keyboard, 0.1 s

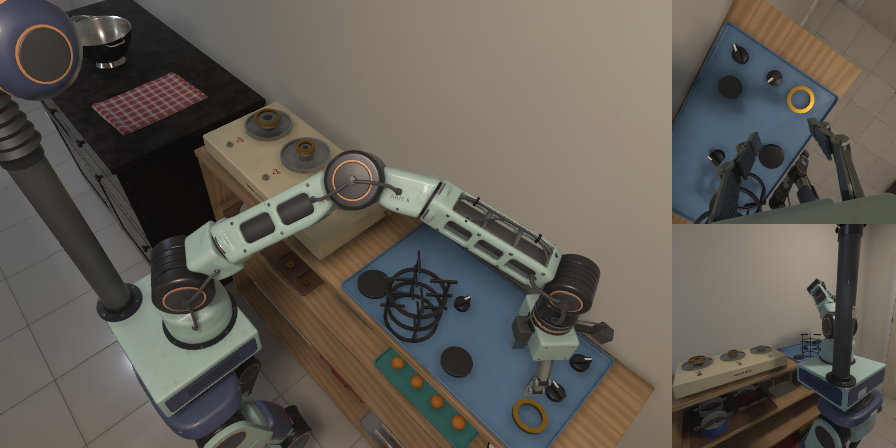R 371 838 367, 8 100 -1, -1 -1 -100, 82. Base. Camera 980, 1 76 65, 100 -1 0

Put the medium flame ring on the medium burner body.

> d9 f15 s12 e1
